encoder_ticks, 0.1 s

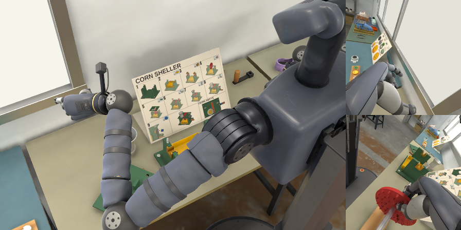R joints 71 81 -112 123 105 -37 -67, 288 -257 966, -7 1 -100, 3 100 1, 3, tips 17 39 124, 19 58 127, 5 55 126, -12 52 121, -26 52 109. L joints 3 62 3 128 13 -79 129, 539 438 1221, 83 -15 -53, -18 -98 0, 51, tips 15 -2 125, 15 -93 125, 6 -44 74, -10 -40 66, -22 -39 60. Torso joints 860. Base. Camera -298 645 2071, 53 -37 -76, -57 -82 1
2852,2974,774,3445,3247,1621,1285,3,17,39,124,19,58,127,5,55,126,-12,52,121,-26,52,109,2078,2749,2083,3505,2197,1150,3515,51,15,-2,125,15,-93,125,6,-44,74,-10,-40,66,-22,-39,60,860,0,0,2048

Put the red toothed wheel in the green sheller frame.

2879,2966,799,3458,3260,1539,1250,0,22,79,100,20,32,114,5,44,119,-12,49,119,-26,52,109,2069,2749,2091,3505,2197,1155,3516,52,15,-2,125,15,-92,125,6,-44,75,-10,-40,66,-21,-39,60,860,0,0,2048
